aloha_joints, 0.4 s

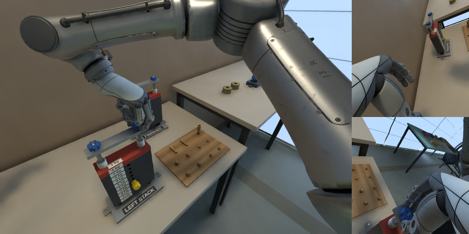R joints 119 25 -83 92 136 -115 -153, 493 28 304, 0 1 -100, -44 -90 -1, 23, tips 15 27 134, 26 66 136, 7 67 136, -11 44 71. L joints 100 106 -76 119 110 -65 12, 535 418 373, -1 0 -100, -91 42 0, 62, tips 12 -12 134, 26 -90 135, 7 -90 135, -11 -43 71. Torso joints 616. Base. Head -11 36. Camera 140 -14 571, 79 -15 -59, -19 -98 0
[1.738, 1.849, -1.322, 2.077, 1.913, -1.129, 0.218, 0.60, 0.012, -0.012, 0.134, 0.026, -0.090, 0.135, 0.007, -0.090, 0.135, -0.011, -0.043, 0.071, 2.069, 0.440, -1.445, 1.613, 2.367, -2.003, -2.666, 0.22, 0.015, 0.027, 0.134, 0.026, 0.066, 0.136, 0.007, 0.067, 0.136, -0.011, 0.044, 0.071, 0.616, 0.000, 0.000, 0.000, -0.191, 0.625]

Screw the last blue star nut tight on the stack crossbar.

[1.737, 1.850, -1.322, 2.079, 1.911, -1.128, 0.219, 0.59, 0.012, -0.012, 0.134, 0.026, -0.090, 0.135, 0.007, -0.091, 0.135, -0.011, -0.043, 0.071, 2.085, 0.459, -1.524, 1.492, 2.574, -1.900, -2.351, 0.05, 0.017, 0.050, 0.128, 0.024, 0.055, 0.131, 0.006, 0.057, 0.131, -0.011, 0.044, 0.066, 0.617, 0.000, 0.000, 0.000, -0.191, 0.625]
